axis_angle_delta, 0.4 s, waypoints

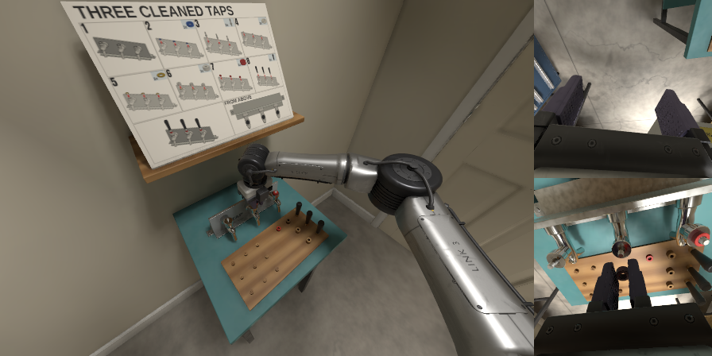R 603 -110 954, 5 2 -100, 31 -95 0, 16. L 357 353 1175, 0 0 -100, 0 -100 0, 94. Base. Head -19 44. Camera 238 -26 1419, 68 -23 -69, -32 -95 0

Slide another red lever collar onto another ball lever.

right position: 1.4 0.5 -0.8; rotation: -0.27 -0.96 -0.05 0.6; gripper: 0.0
left position: 0.0 0.0 0.0; rotation: -1.00 0.06 -0.01 0.1
base: 0.0 0.0 0.0
